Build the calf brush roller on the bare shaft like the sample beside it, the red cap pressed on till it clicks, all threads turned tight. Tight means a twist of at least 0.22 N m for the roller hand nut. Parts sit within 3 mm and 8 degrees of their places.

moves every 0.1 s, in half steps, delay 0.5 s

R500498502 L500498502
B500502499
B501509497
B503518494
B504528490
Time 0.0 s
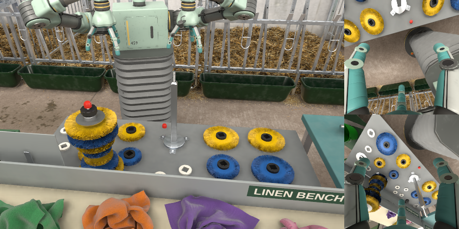C535 R428598520500600500599500516142t500418647i571541647m429541647e363564516 L513602537500600500401500483142t500582647i571459647m429459647e576566557

B505536487
B507545484
B508552482
B509558479
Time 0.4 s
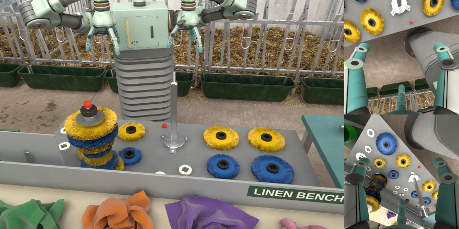C535 R429598520500600500599500516142t500418647i571541647m429541647e364564516 L513602537500600500401500484142t500582647i571459647m429459647e577566557

B510563477
B511567476
L502498502 B511570475
B511572475
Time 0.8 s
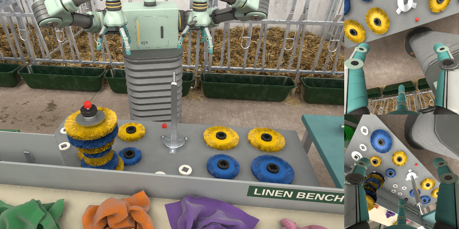C535 R442598521500600500599500512142t500418647i571541647m429541647e375564519 L526602535500600500401500487142t500582647i571459647m429459647e589566553

B512573474
B512572474
B511570475
B510567476
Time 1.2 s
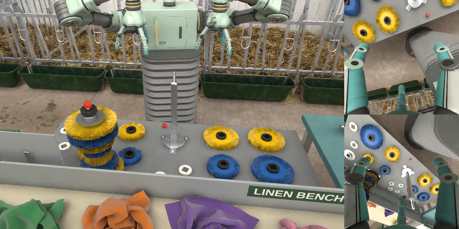C535 R461598522500600500600500506142t500418647i571541647m429541647e394564525 L547602531500600500400500494142t500582647i571459647m429459647e609566545

B510563478
B509557479
B508550482
B506542485
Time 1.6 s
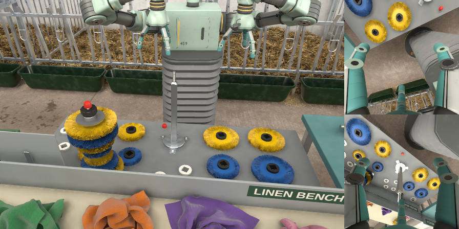C535 R485598521500600500600500499142t500418647i571541647m429541647e417564529 L571602524500600500400500501142t500582647i571459647m429459647e633566533

B505534488
B504526491
R495498505 B503517494
hold
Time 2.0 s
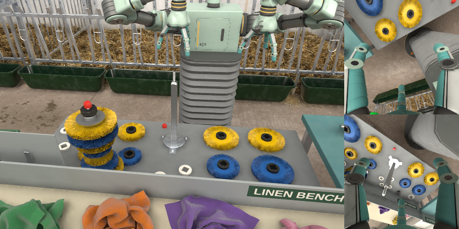C535 R504598520500600500600500493142t500418647i571541647m429541647e437564531 L590602517500600500400500507142t500582647i571459647m429459647e653566522

hold
hold
hold
hold
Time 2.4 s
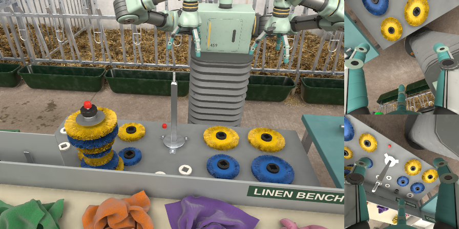C535 R514598518500600500599500489142t500418647i571541647m429541647e449564533 L600602513500600500401500510142t500582647i571459647m429459647e664566515

hold
hold
hold
hold
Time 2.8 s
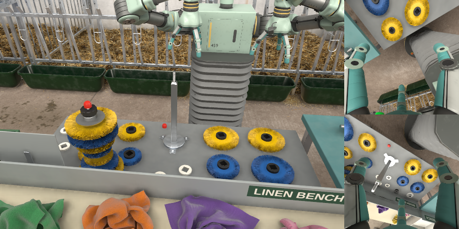C535 R514598518500600500599500489142t500418647i571541647m429541647e450564532 L600602513500600500401500511142t500582647i571459647m429459647e666566514

hold
R500502502 L500500502
R500510502e500514500 L500512502e500514500
R502526502e500530500 L502526502e500530500
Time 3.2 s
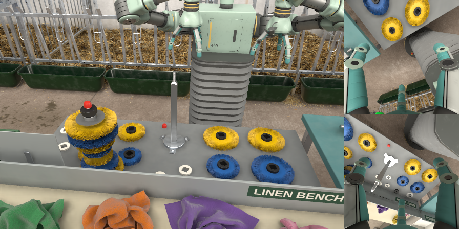C535 R515598518500600500599500489142t500418647i571541647m429541647e451564532 L600602512500600500401500510142t500582647i571459647m429459647e666566514

R500544502e500548500 L500546502e498548500
R500560502e500562498 L500558502e500562498
R500568502e498568498 L500568502e501568496
R499566504e498566498 L499566504e501566496
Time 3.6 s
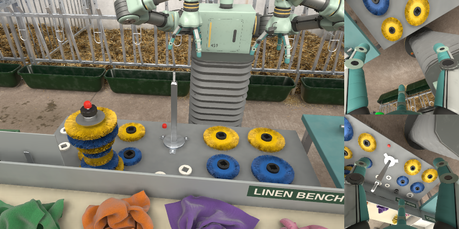C535 R514598518500600500599500489142t500418647i571541647m429541647e451564532 L600602512500600500401500510142t500582647i571459647m429459647e666566514

R501560504e498562498 L499560504e500562498
R501554504e500558498 L499554504e498558500
R502552502e502558500 L500552502e498556500
R500556502e500560500 L500556502e498560500
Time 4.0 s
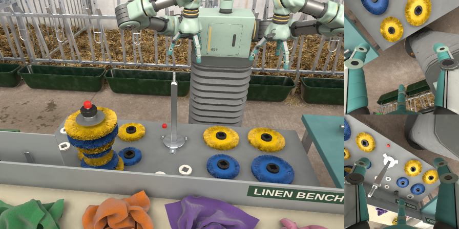C535 R514606518500600500599500489142t500418647i571541647m429541647e451570532 L600609512500600500401500510142t500582647i571459647m429459647e666572514

R500556502e500560500 L500556502e498560500
R500558502e500562500 L500558502e500562498
R500556502e500560500 L500556502e500560500
R500548502e502554500 L500548502e498554502
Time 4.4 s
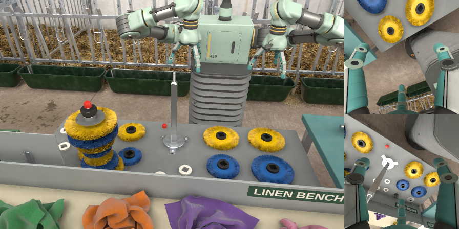C535 R514616518500600500599500489142t500418647i571541647m429541647e450580532 L600620512500600500401500510142t500582647i571459647m429459647e666582514

R500534502e502540502 L500534502e498542502
hold
hold
hold
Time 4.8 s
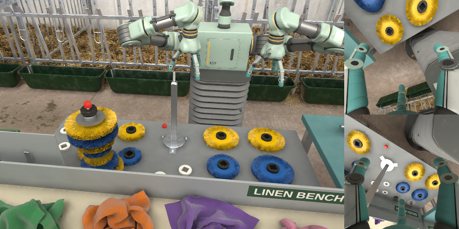C535 R514625518500600500599500489142t500418647i571541647m429541647e450589532 L600629512500600500401500510142t500582647i571459647m429459647e666591514

hold
hold
Lt500500499i498501500m502501500
Lt500487504i485508505
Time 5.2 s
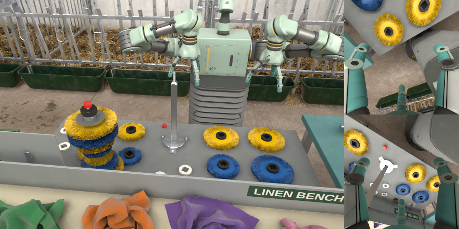C535 R514630518500600500599500489142t500418647i571541647m429541647e451596532 L600634512500600500401500510142t500582647i571459647m429459647e666598514

Lt500473507i482511505m502501499
Lt500473507i482511505m503502500
Lt500478504i481511503m504502500
Lt500487500i481511501m505503500
Lt500492499i481511500
Lt500493499i482510498
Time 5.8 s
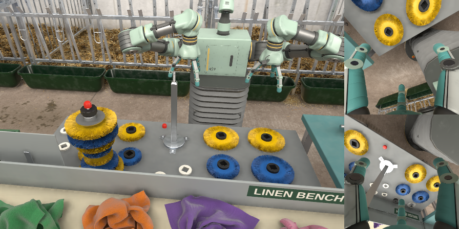C535 R514630518500600500599500489142t500418647i571541647m429541647e451596532 L600634512500600500401500510142t500579647i567461648m431460647e666598514

Lt500492498i483509498
Lt500490497i485509497
Lt500490496i487508497
Lt500490495i487508497
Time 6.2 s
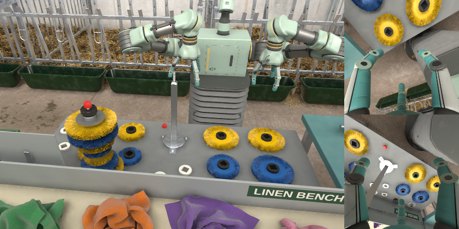C535 R514630518500600500599500489142t500418647i571541647m429541647e451596532 L600634512500600500401500510101t500549654i544475653m435463647e666598514

Li488507497
Lt500496498i491505498
hold
hold
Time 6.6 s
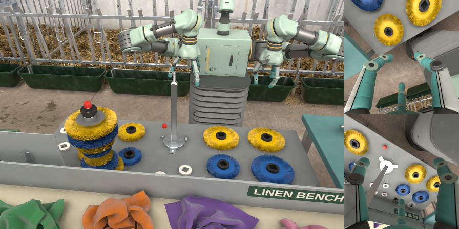C535 R514630518500600500599500489142t500418647i571541647m429541647e451596532 L600634512500600500401500510077t500539651i523486651m437464646e666598514

L501496504
L501496506
hold
hold
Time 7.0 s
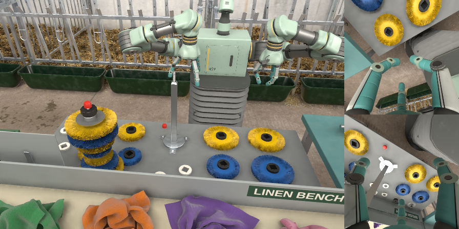C535 R514630518500600500599500489142t500418647i571541647m429541647e451596532 L600634512500600500401500510059t500529647i510495647m437464646e666598514

hold
hold
R486506501t500508500i493496500m507496500 L499496494498494502500
R469514501500498500500t500512500i490494500m510494500 L499492484497488506500
R439526499500496500500t500511500i490494500m510494500 L500486465494476509500
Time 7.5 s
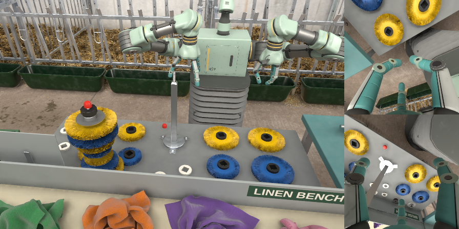C535 R514631518500600500599500489142t500418647i571541647m429541647e451596532 L600634513500600500401500510057t500529647i507496647m437464646e666598514

R413538497500494500500t500508499i491495499m509495499 L500482453492468513500
R391548495500494500500t500506500i491495500m509495500 L500478441489460514500
R379554495500494500500t500505500i491495500m509495500 L499476435487456516500
R373556496500494500500t500506500i490494500m510494500 L500474431487452518500
R371558495498492500500t500507500i490494500m510494500 L500474431487452518500
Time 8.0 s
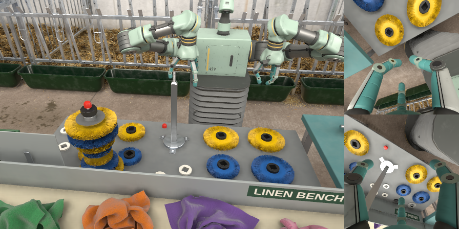C535 R512632518500600500599500490129t500428647i563536647m437536647e449597533 L600634511498600499400499507057t500529647i507496647m437464646e666598515

R369558495498492502500t500508500i490494500m510494500 L500474431487452518500
R369558495498492502500t500508500i496498500m504498500 L500476431485452518500
R369558493500494502500t500508500i496498500m504498500 L501476429485452518500
R371558493500494502500t500508500i496498500m504498500 L501476429485452518500
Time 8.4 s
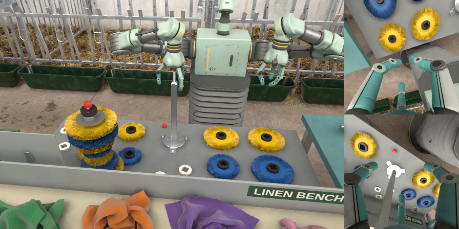C535 R496639517500600501600500493107t500435647i552530647m448530647e438602543 L600631502492599493401491486057t500529647i507496647m437464646e669599516

R371560493500492502500t500509500 L500474431487452518500
R371558495500492502500t500505499i489494498m511494498 L500474431486452520500
R371558495500492502500t500502500i499499500m501499500 L500474431486452520500
R371558495500492502500t500501500 L500476431487452518500
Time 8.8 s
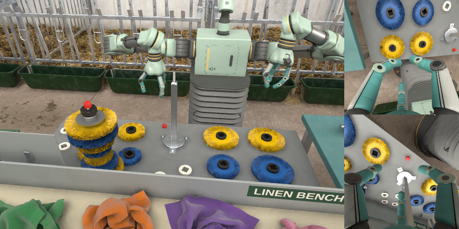C535 R475649516501600500600499497086t500445647i543525647m457525647e426610559 L600627490485597483410480463057t500529647i507496647m437464646e669600516

R371558495500492502500 L500476431485452518500
R371558493 L500476431485452518500
R371558493500494502500 L500474431485452518500
R371558493498492502500 L501474429487452518500
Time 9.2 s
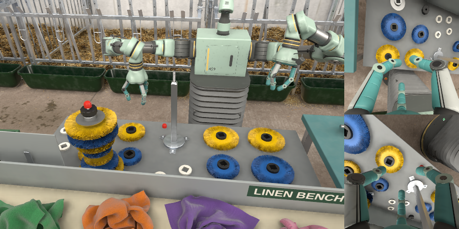C535 R455658514500600500600500501070t500454646i536521646m464521646e421616572 L599623479482594471425468443057t500529647i507496647m437464646e669601515

R371558495500492502500 L500474431487452518500e471508479
R373556496498492502500 L500476431487454518500
R377554494500494502500 L500476431484452520500
R387550494500494502500 L501476429487452518500
